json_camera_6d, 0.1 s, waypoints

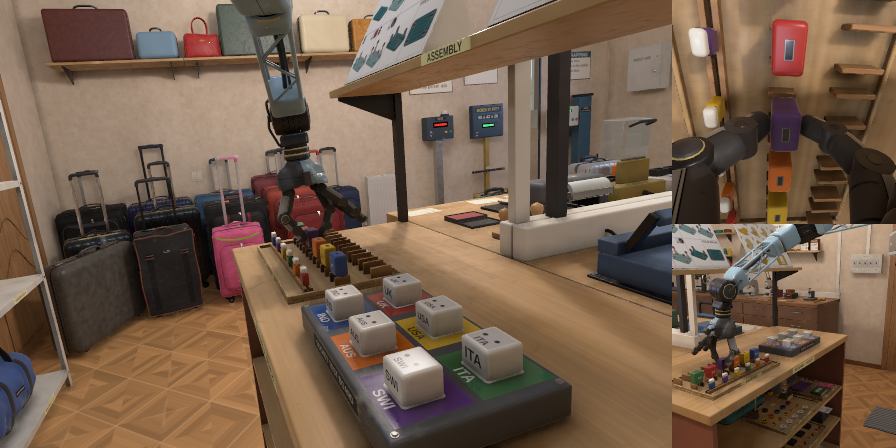R -61 18 1019, 16 96 23, 94 -22 28, 23, tips 0 -24 176, 30 125 157, 0 23 178, -30 124 157. Camera 304, -9 -97 -21
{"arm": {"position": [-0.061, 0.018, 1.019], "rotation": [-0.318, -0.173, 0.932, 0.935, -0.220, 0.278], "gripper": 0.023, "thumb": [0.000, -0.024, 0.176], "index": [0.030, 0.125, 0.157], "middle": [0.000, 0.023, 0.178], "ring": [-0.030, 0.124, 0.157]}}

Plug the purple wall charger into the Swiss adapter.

{"arm": {"position": [-0.064, -0.020, 1.003], "rotation": [-0.310, -0.174, 0.935, 0.938, -0.218, 0.270], "gripper": 0.005, "thumb": [0.000, -0.003, 0.167], "index": [0.030, 0.122, 0.160], "middle": [0.000, -0.009, 0.163], "ring": [-0.030, 0.119, 0.162]}}
